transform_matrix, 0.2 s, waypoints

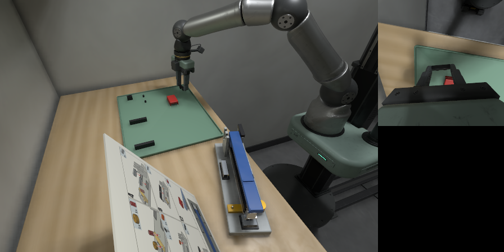R 546 -340 48, 5 1 -100, -23 97 0, 47. Camera 801 447 469, -26 -74 -62, -94 35 -2
matrix: -0.971 -0.235 0.054 0.546 -0.234 0.972 0.011 -0.340 -0.055 -0.002 -0.998 0.048; gripper: 0.047

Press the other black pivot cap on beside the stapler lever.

matrix: -0.896 -0.425 -0.132 0.550 -0.420 0.905 -0.068 -0.340 0.148 -0.006 -0.989 0.047; gripper: 0.039
